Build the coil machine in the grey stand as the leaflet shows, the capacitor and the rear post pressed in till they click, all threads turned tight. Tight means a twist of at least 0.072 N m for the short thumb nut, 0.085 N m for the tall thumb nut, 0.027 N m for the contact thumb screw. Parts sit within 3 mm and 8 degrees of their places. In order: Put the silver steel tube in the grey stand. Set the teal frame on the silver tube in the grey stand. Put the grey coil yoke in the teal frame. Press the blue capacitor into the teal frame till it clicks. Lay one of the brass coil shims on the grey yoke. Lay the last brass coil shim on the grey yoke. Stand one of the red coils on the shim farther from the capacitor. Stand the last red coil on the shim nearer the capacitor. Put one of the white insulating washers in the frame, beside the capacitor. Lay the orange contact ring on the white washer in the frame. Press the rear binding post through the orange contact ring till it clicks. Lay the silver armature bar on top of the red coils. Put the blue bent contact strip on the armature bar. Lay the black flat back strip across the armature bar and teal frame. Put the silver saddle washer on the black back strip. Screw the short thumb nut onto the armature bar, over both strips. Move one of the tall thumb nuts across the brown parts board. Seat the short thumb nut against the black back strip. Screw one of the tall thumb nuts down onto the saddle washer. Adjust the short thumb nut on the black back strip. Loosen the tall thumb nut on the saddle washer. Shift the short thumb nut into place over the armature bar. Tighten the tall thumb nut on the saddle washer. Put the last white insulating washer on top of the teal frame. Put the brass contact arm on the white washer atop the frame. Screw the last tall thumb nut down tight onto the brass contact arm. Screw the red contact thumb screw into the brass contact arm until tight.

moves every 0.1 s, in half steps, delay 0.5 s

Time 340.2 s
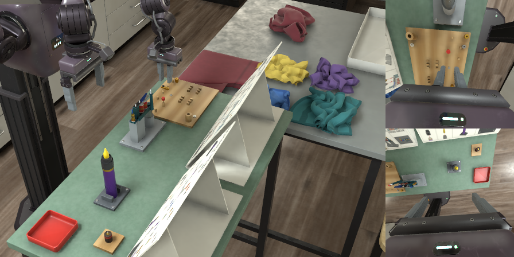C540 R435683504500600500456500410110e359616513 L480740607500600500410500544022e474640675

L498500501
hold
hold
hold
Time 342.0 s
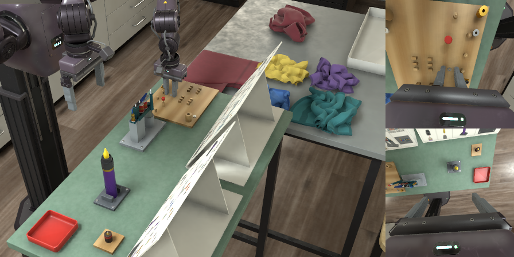C540 R435683504500600500456500410110e359616513 L483759613500600500410500544022e479654678

hold
L499508503
hold
hold
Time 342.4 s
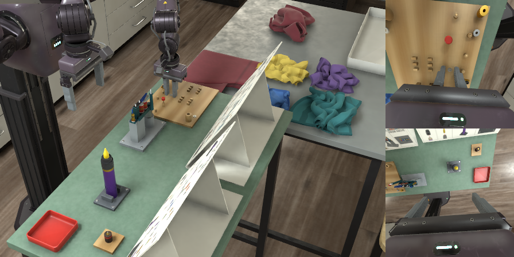C540 R435683504500600500456500410110e360616513 L483759613500600500410500544021e479655678

L499508503500500500497
L499508503500500500496
hold
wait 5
L499500503
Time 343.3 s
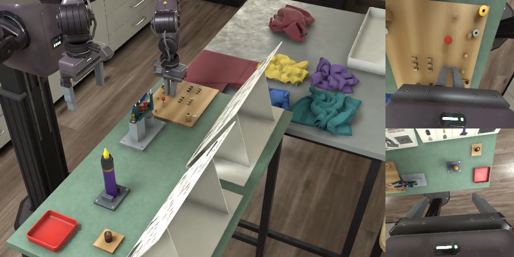C540 R435683504500600500456500410110e360616513 L483759613500600500410500544013e479655679

hold
hold
L498500501
L498498501
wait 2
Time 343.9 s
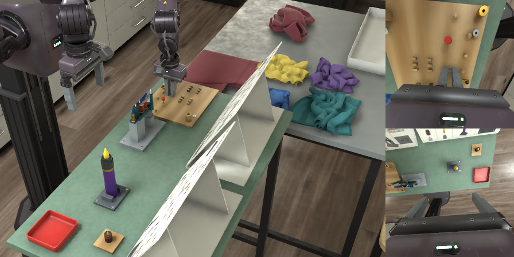C540 R435683504500600500456500410110e360616513 L483759613500600500410500544010e479655679

hold
hold
L497502503500500500497
L497506503
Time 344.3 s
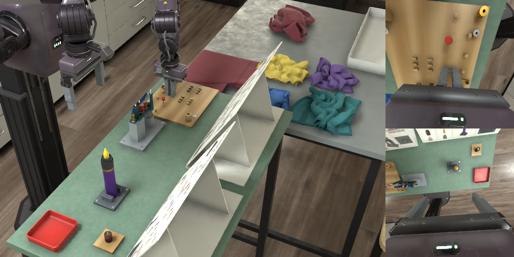C540 R435683504500600500456500410110e359616513 L483759613500600500410500544010e479655678

L497506503
hold
L499508503
hold
L499506503
hold
L499494503
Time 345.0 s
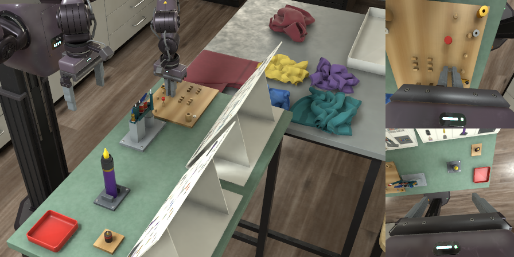C540 R435683504500600500456500410110e359616513 L483759613500600500410500544010e479655679

L497474503
L494446494
L490424482
L484414469e488454483
L480414456
L476420445
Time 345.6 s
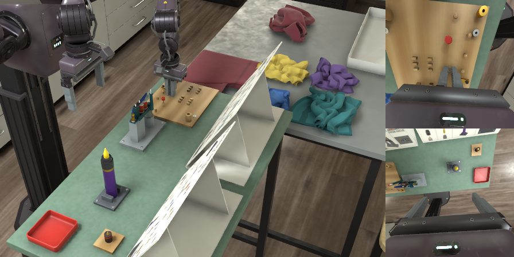C540 R435683504500600500456500410110e360616513 L483759613500600500410500544010e479655679

L471428436e488452443
L470434430e481446433
L468440424e482456428
L465448421e483468426
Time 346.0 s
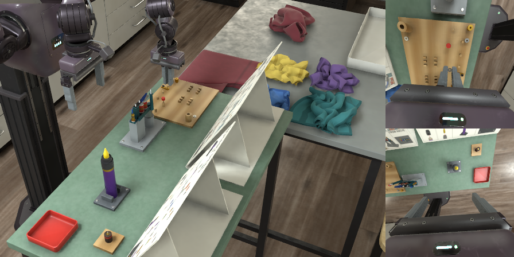C540 R435683504500600500456500410110e359616513 L481742608500600499410500544010e476647679

L464454419e471462421
L463462415e468468418
L462470413e471484415
L462482413e473496414
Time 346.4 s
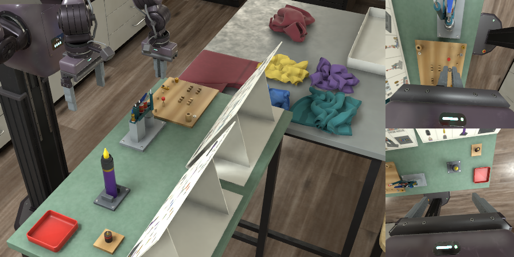C540 R435683504500600500456500410110e360616513 L475726593500600500410500544010e473637667

L463496417
L470512430
L475526447
L483532467
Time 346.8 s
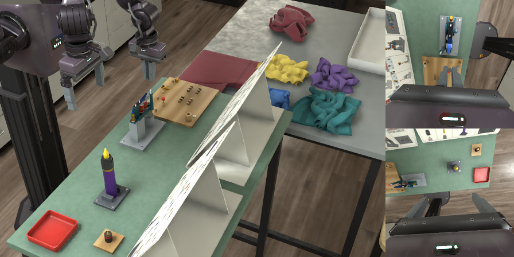C540 R435683504500600500456500410110e360616513 L467717574500600500410500544010e467628650

L492530488
L497520499
L499508503
hold
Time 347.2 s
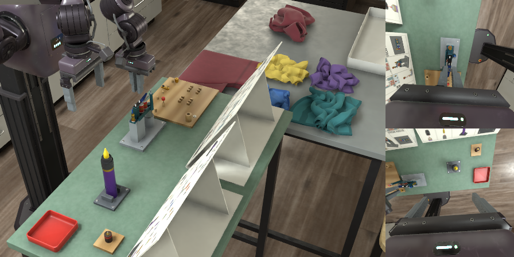C540 R435683504500600500456500410110e360616513 L460717556500600500410500544010e461629632

hold
hold
hold
L499500504
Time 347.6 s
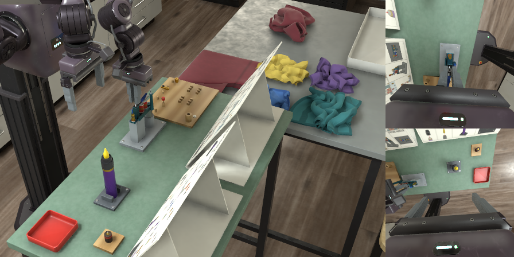C540 R435683504500600500456500410110e360616513 L458723553500600500410500544010e461633627

L500500506
hold
hold
hold
L499500503
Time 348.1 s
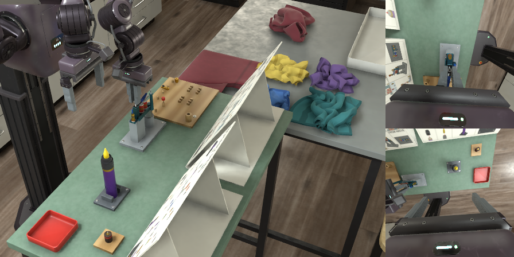C540 R435683504500600500456500410110e359616513 L458723553500600500410500544010e461633626

L499504503
L499506504
L499506504
L499506504
L499506503
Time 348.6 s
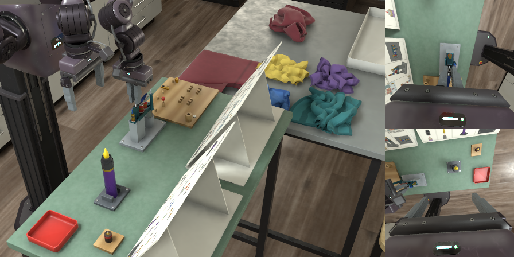C540 R435683504500600500456500410110e360616513 L458723553500600500410500544010e462633627

L499506504
L499506504
L499506504
L499506504
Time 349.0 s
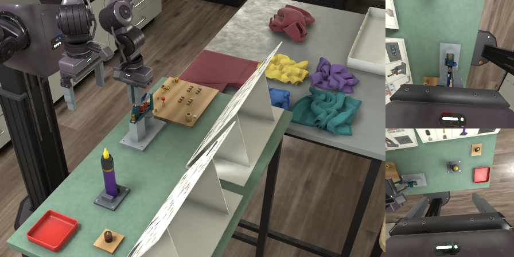C540 R435683504500600500456500410110e360616513 L458725553500600500410500544010e462634627

hold
hold
hold
L499500503499500498507
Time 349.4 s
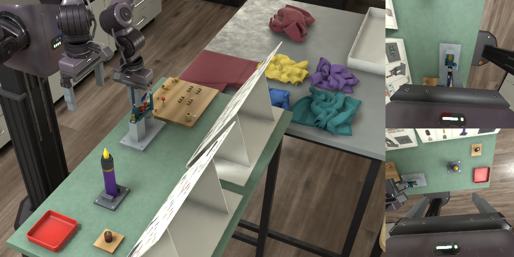C540 R435683504500600500456500410110e360616513 L458726553500600500410500544009e462635626

hold
L497498505500500500500
hold
L499498503
